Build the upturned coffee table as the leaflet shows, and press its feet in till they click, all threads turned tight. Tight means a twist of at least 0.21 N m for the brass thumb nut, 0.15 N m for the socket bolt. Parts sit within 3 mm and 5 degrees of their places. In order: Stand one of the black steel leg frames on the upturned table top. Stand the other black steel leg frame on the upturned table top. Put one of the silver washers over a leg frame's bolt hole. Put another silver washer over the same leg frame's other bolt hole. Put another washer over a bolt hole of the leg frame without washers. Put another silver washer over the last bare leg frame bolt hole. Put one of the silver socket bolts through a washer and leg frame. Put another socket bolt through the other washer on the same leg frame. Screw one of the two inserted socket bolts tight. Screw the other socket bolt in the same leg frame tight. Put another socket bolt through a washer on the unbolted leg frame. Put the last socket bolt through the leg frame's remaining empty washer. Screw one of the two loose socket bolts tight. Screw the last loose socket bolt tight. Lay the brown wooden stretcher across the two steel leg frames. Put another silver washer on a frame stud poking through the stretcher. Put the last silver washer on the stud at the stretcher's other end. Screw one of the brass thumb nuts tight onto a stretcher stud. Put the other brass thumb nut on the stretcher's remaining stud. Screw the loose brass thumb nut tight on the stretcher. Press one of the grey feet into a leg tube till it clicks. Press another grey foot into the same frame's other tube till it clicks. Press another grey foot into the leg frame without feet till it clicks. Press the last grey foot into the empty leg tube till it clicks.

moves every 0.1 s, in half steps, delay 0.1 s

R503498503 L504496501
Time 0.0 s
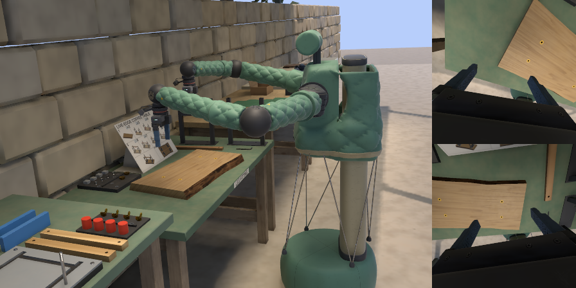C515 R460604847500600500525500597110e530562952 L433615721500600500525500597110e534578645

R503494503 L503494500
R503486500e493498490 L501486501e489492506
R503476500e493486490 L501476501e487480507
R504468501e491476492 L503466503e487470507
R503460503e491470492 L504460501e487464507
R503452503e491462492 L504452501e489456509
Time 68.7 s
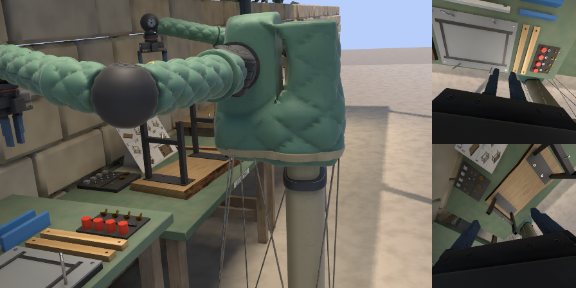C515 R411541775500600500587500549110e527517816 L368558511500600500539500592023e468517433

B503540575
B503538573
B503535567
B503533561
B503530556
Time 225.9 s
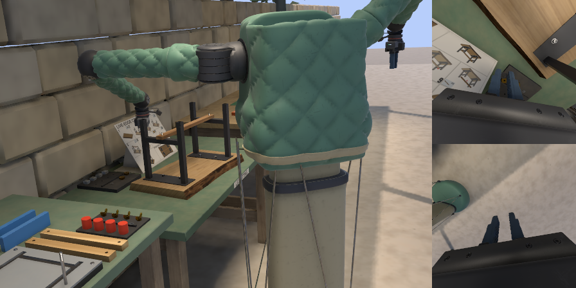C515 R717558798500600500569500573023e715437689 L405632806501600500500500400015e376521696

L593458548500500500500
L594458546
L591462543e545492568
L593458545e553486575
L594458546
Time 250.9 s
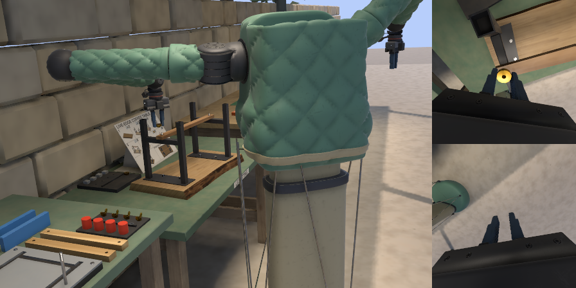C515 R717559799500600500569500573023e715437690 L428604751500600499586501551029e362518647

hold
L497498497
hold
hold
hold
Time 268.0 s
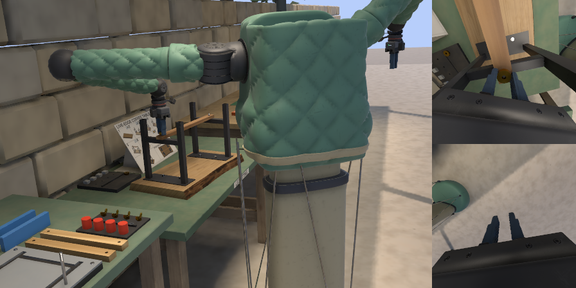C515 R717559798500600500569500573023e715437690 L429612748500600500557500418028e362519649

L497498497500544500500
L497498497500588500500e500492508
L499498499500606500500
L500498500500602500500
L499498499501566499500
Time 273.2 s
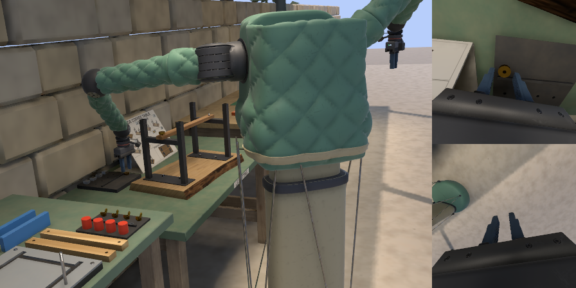C515 R717558799500600500569500573023e715437689 L372672796500600500450500413040e376542693

L500520497
L500512497
hold
hold
hold
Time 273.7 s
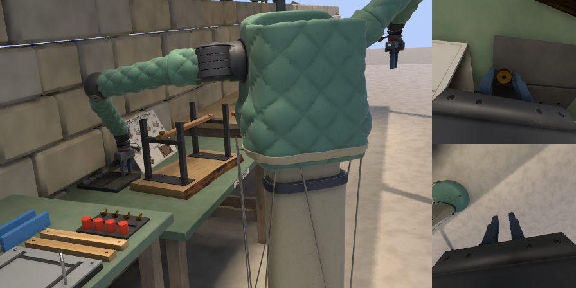C515 R717558798500600500569500573023e715437689 L372675796500600500450500413040e377545694

L499498499500500500460
hold
hold
hold
hold
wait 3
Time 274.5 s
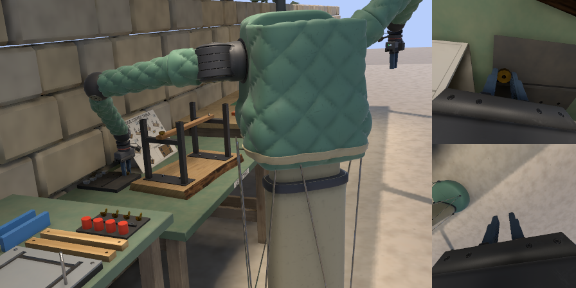C515 R717558798500600500569500573023e715437689 L372676796500600500450500413027e377545694

L503474497500498500500
L508448500500496500500e497474503
L524424509500490500500e497460506
L543414516500482500500
L561412523500474500500
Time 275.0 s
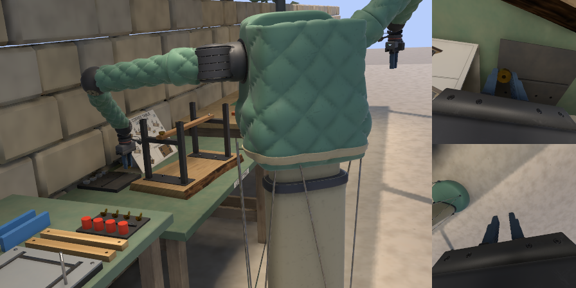C515 R717558798500600500569500573023e715437689 L375665798500600500455500411027e375539693

L574420527500470500500
L581432531500468500500e516470535
L581436534500466500500e521468542
L586438535500464500500e525472549
L587442534499464499500e526478548
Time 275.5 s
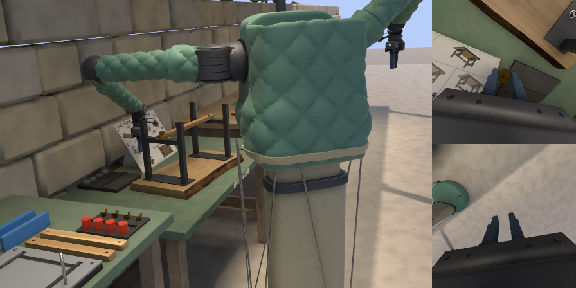C515 R717559799500600500569500573023e715437689 L396645806499600501483500401027e376528696

L584442534500464500500e528478552
L587444534500464500500e532482553
L587440536500462500500e537478557
L586442535500464500500
L584440536500464500500
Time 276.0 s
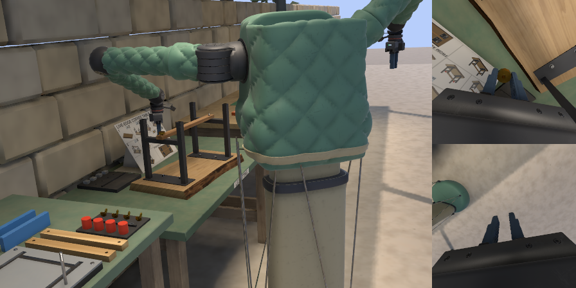C515 R717559799500600500569500573023e715437689 L421629817498600500520500402027e384519709

L583434538500464500500e542480557
L577432538500468497500e544476556
L574428538500468497500e545476554
L576432539501468499500e548476554
L581436539501468499500e555478561
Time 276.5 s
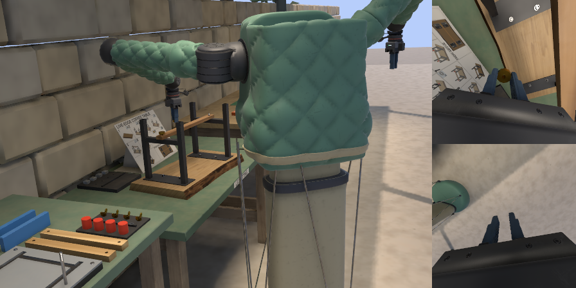C515 R717559799500600500569500573023e715437689 L443612828499600499549500413027e393511720

L587448542501468499500e561484564
L591464538500466500500e564494564
L597474538500464500500e572496569
L600480537501462499500e575496566
L598486536501464499500
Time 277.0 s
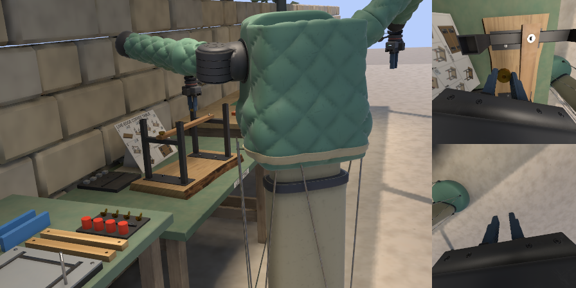C515 R717559799500600500569500573023e715437689 L468603840500600500574500433027e408506735

L594490532500466500500
L573500523500474500500
L550506515501482499500e552510539
L520504505501490499500e532512525
L506498500e522514518
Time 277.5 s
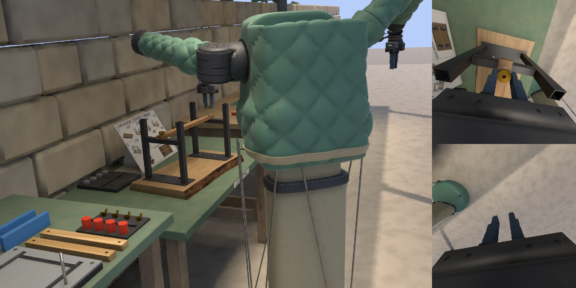C515 R717559799500600500569500573023e714437688 L485604846500600500587500450027e419506743

hold
hold
hold
hold
L498496496
hold
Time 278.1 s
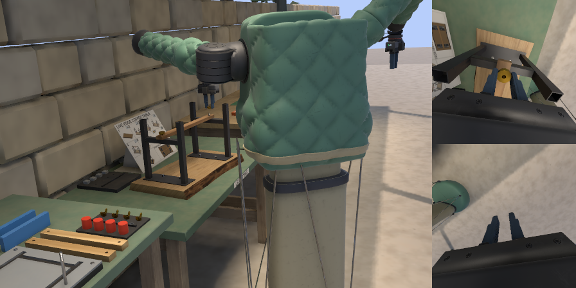C515 R717559798500600500569500573023e714437688 L485604846500600500587500451027e420506744

hold
hold
hold
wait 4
L493510487
L488522480
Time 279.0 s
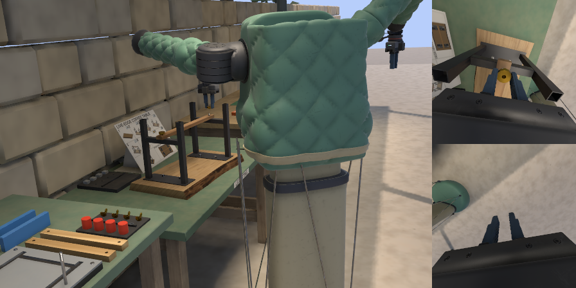C515 R717559799500600500569500573023e714437689 L485604846500600500587500451027e419507744

L488524483
L496516493
L500510497
L501504499
L500502497
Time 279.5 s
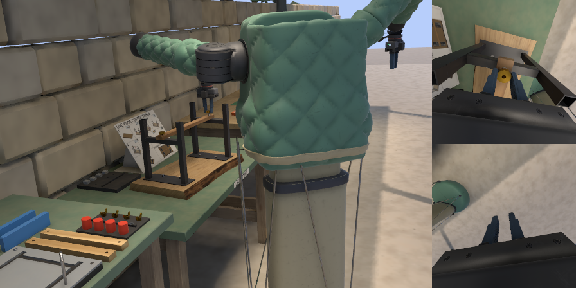C515 R717558798500600500569500573023e714437688 L484609843500600500587500451027e418509743

L499502499
L497504497
L497504497
hold
hold
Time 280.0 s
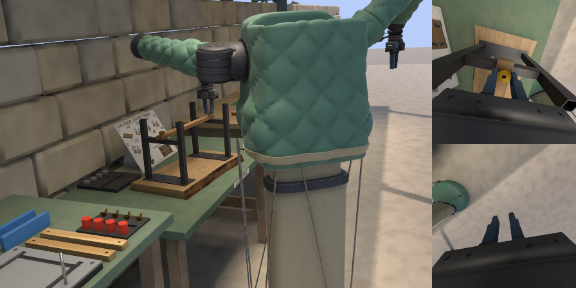C515 R717559798500600500569500573023e714436688 L484611844500600500587500451027e418510743

L497498497500500500510
L497498497500500500504
hold
hold
hold
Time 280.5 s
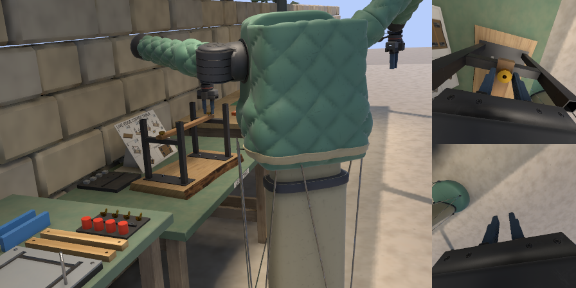C515 R717559799500600500569500573023e714437689 L484611844500600500587500451031e418510743

hold
L502500504
L506504520e536516526
L497506509
L477502475
L471500455
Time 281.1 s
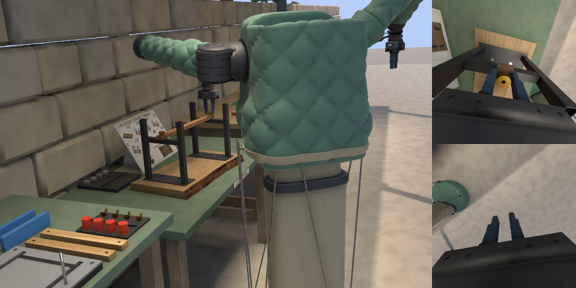C515 R717559799500600500569500573023e714437689 L484612845500600500587500450032e419511743

L484498462
L511498494
L532498533e557512541
L529498545e562518545
L512498531
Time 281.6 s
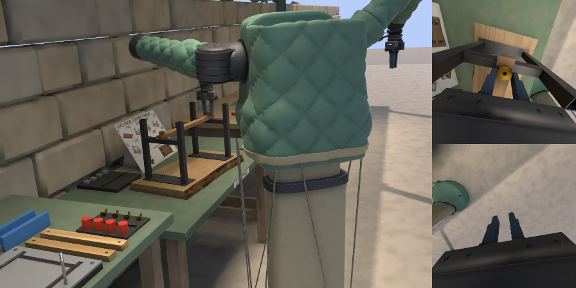C515 R716558798500600500569500573023e715437689 L485612844500600500587500451032e422511746

L484498499
L464496460
L466494446
L484494459
L511496497
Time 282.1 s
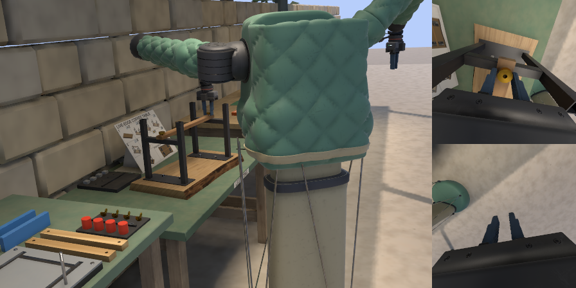C515 R717558798500600500569500573023e714436688 L482612840500600500587500451031e415510741

L535500536e560514544
L531500549e562520545
L512498534e539520529
L482498496e500510500
L462494456
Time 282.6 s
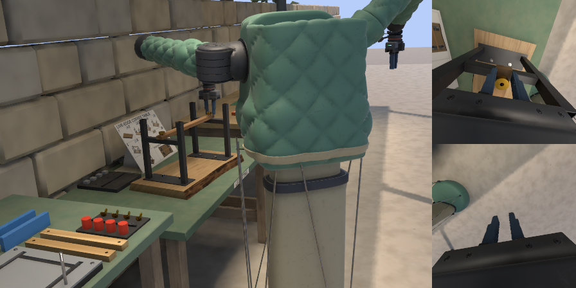C515 R717559799499600500569501573023e715437689 L486613848500600499587500451031e422511746

L465492444
L485492461
L513496498
L536502537
L532502550
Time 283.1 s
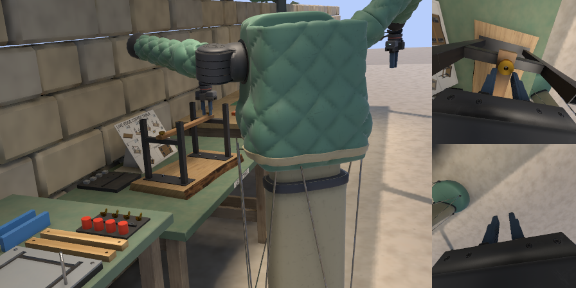C515 R716558798500600500569500573023e714437689 L483612841500600500587500451032e419511744

L512500534
L484498496e503506503
L461492457e471494481
L465492444e470496479
L484494462
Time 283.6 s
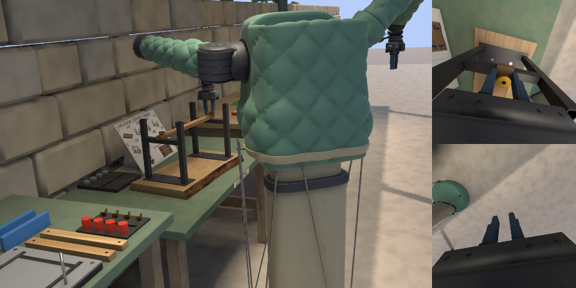C515 R717559799499600500569500573023e714436688 L483612843500600500587500450032e416510742

L513496498
L536500537
L531502549
L511502532
L484498496e503508503
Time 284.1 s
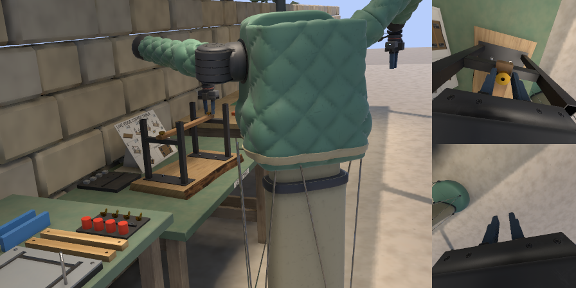C515 R717559799500600500569500573023e715437689 L486612847500600499587500451031e422512746

L462492458e474496484
L466492446e473492479
L482494461e491504495
L511496497e523512516
L536498537
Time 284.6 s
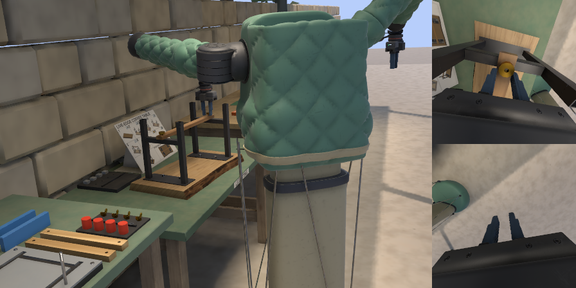C515 R716558797500600500569500573023e714436688 L482612839500600500587500451031e417509742

L531502549
L512500534
L483498495
L462494456
L465494444
